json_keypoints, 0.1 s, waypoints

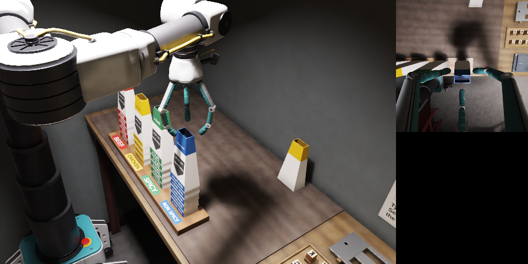R 351 -427 1120, 6 1 -100, -51 -86 -4, 65, tips 0 -39 199, 33 19 199, -35 20 200. Base. Camera -37 -1039 1616, 46 67 -58, 84 -55 3
{"arm": {"points": [343.5, -428.2, 1240.1, 372.2, -390.4, 1121.9, 329.0, -464.0, 1118.7], "thumb": [0.0, -39.3, 199.4], "index": [33.4, 18.9, 199.0], "middle": [-34.6, 19.8, 199.7]}, "base": [0.0, 0.0, 0.000]}

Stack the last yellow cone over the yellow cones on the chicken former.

{"arm": {"points": [365.3, -432.7, 1271.8, 393.6, -394.3, 1153.3, 348.9, -469.4, 1150.6], "thumb": [0.0, -40.0, 199.3], "index": [34.5, 19.7, 199.0], "middle": [-35.6, 20.4, 199.7]}}
